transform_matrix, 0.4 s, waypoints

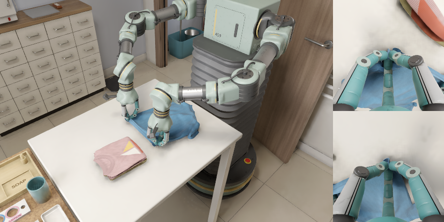R 614 -107 869, 7 5 -100, -87 -49 -9, 2, tips 0 -9 147, 7 5 148, -8 4 147. L 613 100 867, 7 -5 -100, 86 -50 9, 2, tips 0 8 147, 7 -6 148, -8 -6 147. Base. Camera 1070 662 1642, -51 -57 -65, -74 67 0
right matrix: 0.495 -0.866 0.073 0.614 -0.869 -0.492 0.049 -0.107 -0.007 -0.088 -0.996 0.869; gripper: 0.002; thumb: 0.000 -0.009 0.147; index: 0.007 0.005 0.148; middle: -0.008 0.004 0.147
left matrix: 0.502 0.862 0.073 0.613 0.865 -0.500 -0.051 0.100 -0.008 0.089 -0.996 0.867; gripper: 0.002; thumb: 0.000 0.008 0.147; index: 0.007 -0.006 0.148; middle: -0.008 -0.006 0.147
base: 0.000 0.000 0.000

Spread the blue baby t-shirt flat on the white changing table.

right matrix: 0.499 -0.864 0.071 0.615 -0.866 -0.497 0.051 -0.107 -0.009 -0.087 -0.996 0.860; gripper: 0.035; thumb: 0.000 0.018 0.129; index: -0.026 -0.015 0.118; middle: 0.024 -0.014 0.119
left matrix: 0.503 0.861 0.068 0.615 0.864 -0.501 -0.051 0.100 -0.010 0.084 -0.996 0.859; gripper: 0.033; thumb: 0.000 -0.019 0.128; index: -0.026 0.015 0.118; middle: 0.022 0.013 0.120
